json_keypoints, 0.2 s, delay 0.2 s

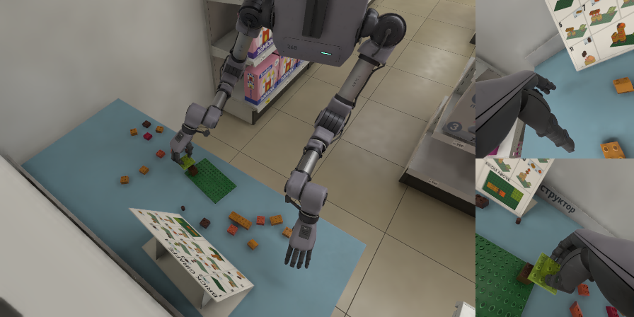R 402 -418 94, 2 0 -100, 89 -46 2, 26, tips 14 25 124, 22 66 126, 5 66 125, -12 43 56, -28 40 51. L 621 140 103, 0 0 -100, -100 0 0, 96, tips 15 12 123, 26 -105 124, 5 -106 125, -16 -106 122, -40 -102 103. Base. Camera 1046 139 1121, -56 -26 -79, -38 93 -4
{"right": {"points": [400.3, -417.5, 214.1, 381.8, -407.6, 93.8, 422.5, -428.4, 94.5], "thumb": [14.3, 25.2, 124.0], "index": [22.1, 65.9, 125.6], "middle": [5.0, 66.0, 125.3], "ring": [-11.8, 42.7, 55.6], "little": [-27.7, 40.0, 51.1]}, "left": {"points": [621.3, 139.6, 223.0, 563.3, 139.6, 103.0, 679.3, 139.6, 103.0], "thumb": [15.0, 12.0, 123.1], "index": [25.9, -105.4, 124.4], "middle": [5.0, -106.2, 125.3], "ring": [-16.1, -106.3, 121.7], "little": [-39.7, -102.0, 103.2]}, "base": [0.0, 0.0, 0.000]}

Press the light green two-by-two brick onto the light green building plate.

{"right": {"points": [403.9, -386.2, 202.9, 392.1, -379.7, 82.6, 420.1, -392.5, 83.1], "thumb": [18.2, 53.3, 114.0], "index": [21.2, 50.5, 120.6], "middle": [5.0, 52.9, 120.3], "ring": [-11.6, 42.2, 55.7], "little": [-27.5, 40.0, 51.0]}, "left": {"points": [621.4, 139.6, 223.0, 563.4, 139.6, 103.0, 679.4, 139.6, 103.0]}, "base": [0.2, 0.1, 0.000]}
